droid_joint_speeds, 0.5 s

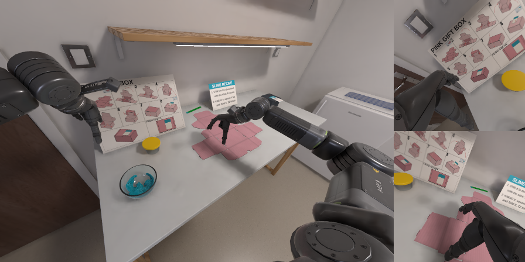R joints 52 82 -36 104 86 -58 27, 504 -400 882, 1 29 -96, 100 -3 0, 96, tips 15 -12 123, 24 105 124, 6 106 125, -10 40 66, -22 39 60. L joints 110 21 -84 86 66 -85 64, 605 43 986, 0 0 -100, -100 0 0, 96, tips 15 12 123, 21 -106 124, 4 -106 125, -13 -107 122, -28 -104 102. Torso joints 187. Base. Head -31 31. Camera 150 -49 1281, 65 -43 -62, -50 -86 8

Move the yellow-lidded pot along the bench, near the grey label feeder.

[0.68, -0.78, -0.49, -0.28, -0.20, -0.27, 0.03, 0.00, 0.000, 0.000, 0.000, 0.000, 0.000, 0.000, 0.000, 0.000, 0.000, 0.000, 0.000, 0.000, 0.000, 0.000, 0.000, 0.00, 0.00, 0.00, 0.01, 0.00, 0.00, 0.00, 0.00, 0.000, 0.000, 0.000, 0.000, 0.000, 0.000, 0.000, 0.000, 0.000, 0.000, 0.000, 0.000, 0.000, 0.000, 0.000, 0.000, 0.000, 0.000, 0.000, 0.00, 0.00]
